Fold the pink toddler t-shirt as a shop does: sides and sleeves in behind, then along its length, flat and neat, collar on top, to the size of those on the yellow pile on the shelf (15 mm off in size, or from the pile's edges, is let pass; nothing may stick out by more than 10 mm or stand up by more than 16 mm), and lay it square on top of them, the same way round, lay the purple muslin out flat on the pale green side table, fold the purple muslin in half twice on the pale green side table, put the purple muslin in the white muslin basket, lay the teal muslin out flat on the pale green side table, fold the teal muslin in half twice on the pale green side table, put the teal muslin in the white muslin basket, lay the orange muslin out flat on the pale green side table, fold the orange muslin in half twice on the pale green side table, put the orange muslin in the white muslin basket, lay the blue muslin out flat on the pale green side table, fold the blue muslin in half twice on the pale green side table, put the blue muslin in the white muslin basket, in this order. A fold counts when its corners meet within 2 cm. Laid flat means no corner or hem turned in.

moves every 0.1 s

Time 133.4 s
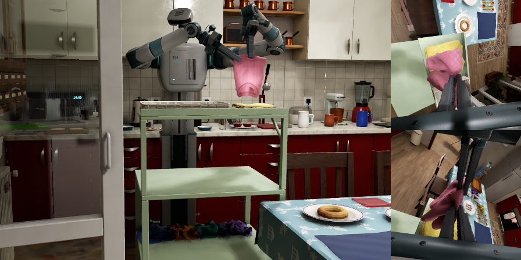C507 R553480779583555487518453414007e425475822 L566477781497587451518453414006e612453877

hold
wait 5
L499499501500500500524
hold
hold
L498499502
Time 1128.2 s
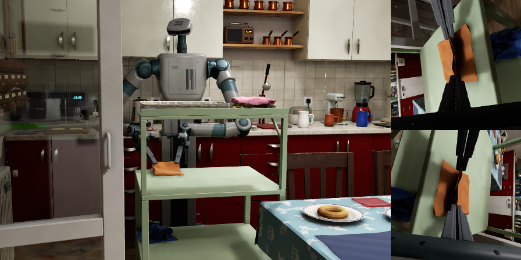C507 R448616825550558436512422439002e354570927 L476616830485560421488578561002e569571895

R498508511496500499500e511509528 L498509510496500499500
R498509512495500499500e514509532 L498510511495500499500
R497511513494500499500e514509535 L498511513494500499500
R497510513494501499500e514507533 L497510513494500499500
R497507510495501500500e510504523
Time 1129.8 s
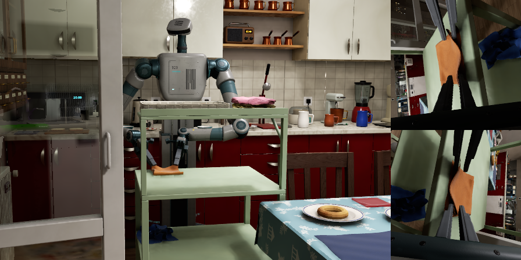C507 R446620830551552431511417445014e361574943 L474620835486553417489583555014e567575900

hold
hold
hold
L501499501
hold
R500499500
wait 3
R499499505e500500505 L501498505
R497498509499499500500e500499511 L502497510499500500500
R495497512e500498516 L502497514
R494496513e500497518 L502497515
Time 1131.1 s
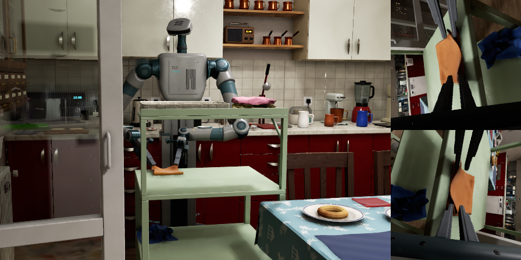C507 R445620831551552432512417445014e361574946 L474620837486553416489583554014e568576901

R494496513498500499500e501496518 L502497516499500501500
R494496513e500496519 L502497516
R494495514499500499500e500496518 L501495516
R494492516501499500500e500496518 L500492517
R494490516502499500500e500495518 L500490517501500500500
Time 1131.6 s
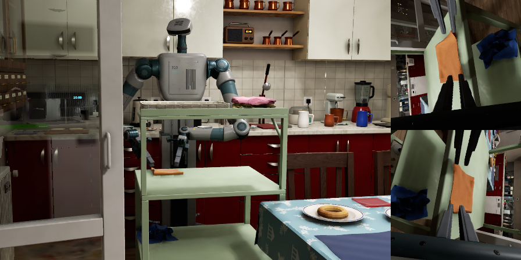C507 R443618837552551431511416446014e361572953 L475618843486552416489584554014e569577904

R495489517502498500500e500495518 L500489517502500500500
R495489516502498499500e500494517 L500488517
R495489516502498499500 L500489517502500501500
hold
R498495507
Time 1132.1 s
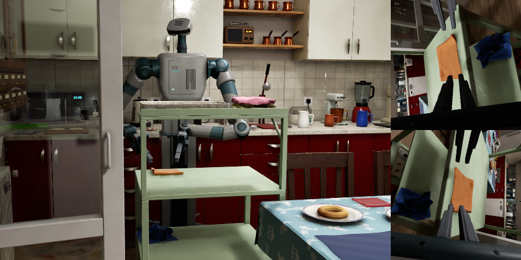C507 R440614843554553434512418444014e360569959 L474614849485554417488582556014e569578906

L501498503
hold
hold
hold
hold
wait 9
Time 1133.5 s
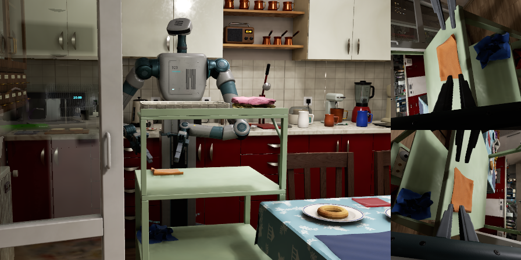C507 R440614843554553434512418444014e360569960 L475614850485554417488582556014e569578906

R501506504494500499540e507502512 L499507504494500498540
R502512508489501498540e512501521 L498514507489500497540
R502518511484501497540e514500526 L497520510484500496540
R502518512482502497526 L496521511483500497530
R501519512482502497500 L496522511482500496500e485512517
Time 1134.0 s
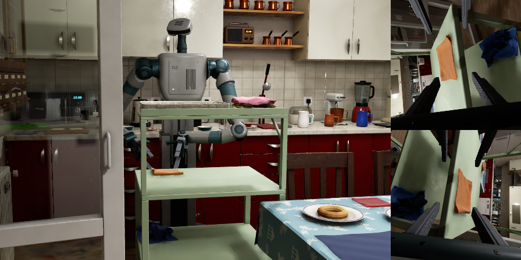C507 R441619846555539426508409458080e363569966 L473620852487541409491590542080e566581911

R501519510482502497500 L496522509482500496500e483511514
R503517501484502498500 L498519499484500496500
R506514490486502498500e498508475 L499516488486500497500
R509512482488501498500e503513470 L501515479488500498500
R510511477489501498500e505515467 L502514475490500498500
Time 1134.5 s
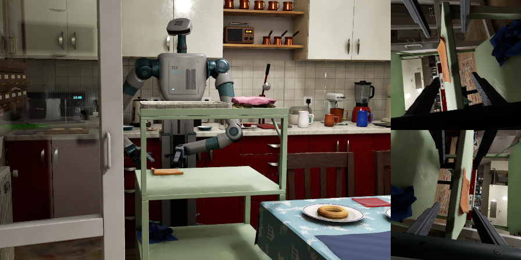C507 R442626844554521418504403478080e362571960 L473628849489521403496598522080e560584914

R510509473e509516469 L503512472493500498500
R511506470e511515471 L504508470496500499500
R511503468 L505506468
R511503469 L505505469
R507506477 L504505477
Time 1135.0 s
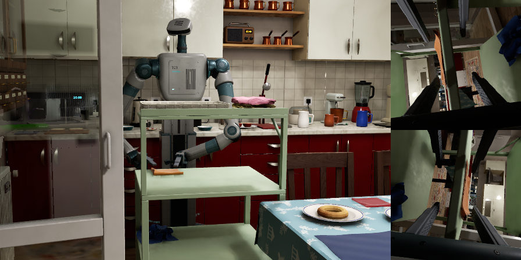C507 R447628831554516417503401483080e366576948 L474631837489516402497599516080e557583909

R504509488 L503504488
R502511497 L501503497
R501511500 L501502501
hold
L501501501
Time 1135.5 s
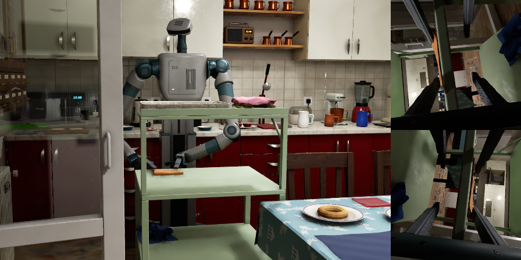C507 R447633829554516417503402483080e367578944 L474633835489516402497599517080e556582908

R500501501
hold
hold
hold
R501499501
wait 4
R501501501 L501500501
R501503501499500500500 L501502501
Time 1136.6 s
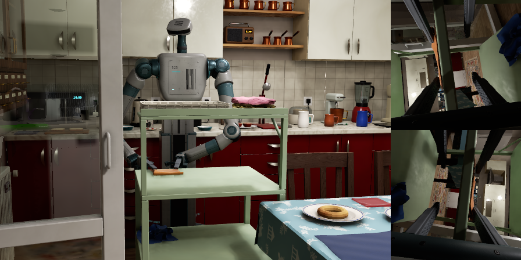C507 R447633829554516417503402483080e367578943 L474633835489516402497599517080e556582908

R501504501 L501503501500501500500
R500504501 L500503501
R500503501 L500502501
hold
hold
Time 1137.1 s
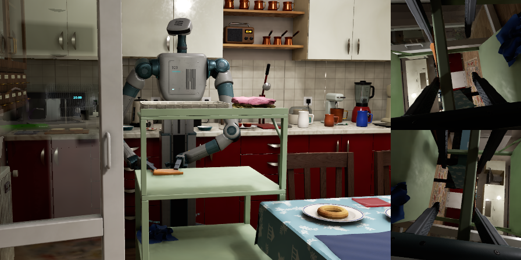C507 R447635829554515417503401484081e367579942 L474634835488516402497599517080e556583908

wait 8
R501500502501501501500 L501501501
R500500505 L500501504
R499500509 L499501508
R498500512501500500500 L498500512501500501500
R498500513 L498500514
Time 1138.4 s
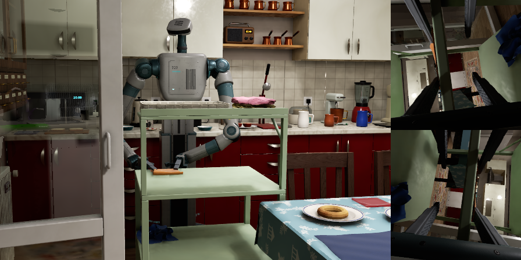C507 R447635831553516417504401483081e368578945 L474634836488516402497599517081e556583909

R498500514 L498500514e499502503
R498500514 L499500513
R498500514 L499500513
R497500514 L499501513
R497500514 L498501513
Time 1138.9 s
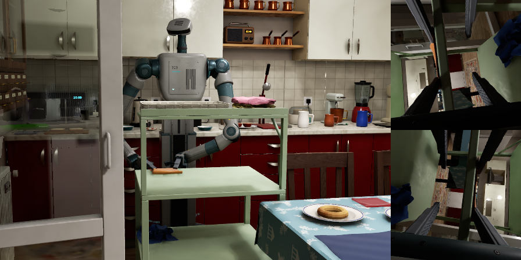C507 R446635836553516417503402483081e366577948 L473634841488517402496598517081e556584911

R497500514 L498500514
R498500513 L498500514
R498500513 L498500514
R498500514 L498501513
R498500513 L498501513
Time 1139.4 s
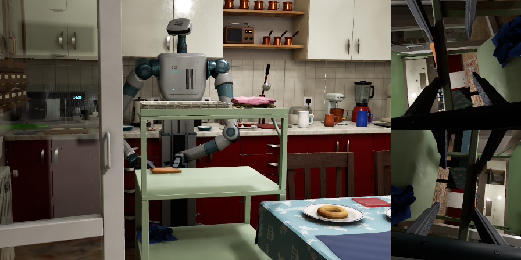C507 R445635841553516417504402483081e365575951 L472634846488517402496598517081e555585914

R499500510
L500500507
R500496504 L501495504
R500491503 L501491503500500500500
R501485503497500500500 L501486502497500499500
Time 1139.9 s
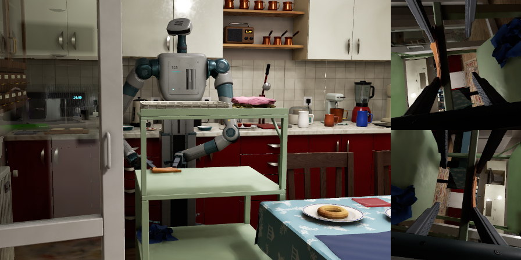C507 R444634843553517417504402482080e364574953 L472634848488517402496598517080e556586915

R501481503493500499500 L500483502493500499500e498499496
R501481503490500498500e493497494 L500482502490500498500
R500482503490500498500e492497490 L500483502490500498500
R500487502 L500487501492500499500
R500492501496500499500
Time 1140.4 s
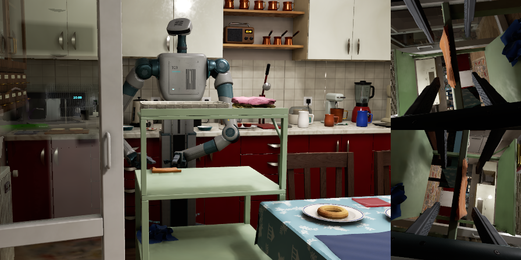C507 R444627844553507416502400493080e362573952 L471627849488507401498600507080e555585914

L501496501
hold
hold
hold
hold
R500498501500500500492 L501498501501499499492
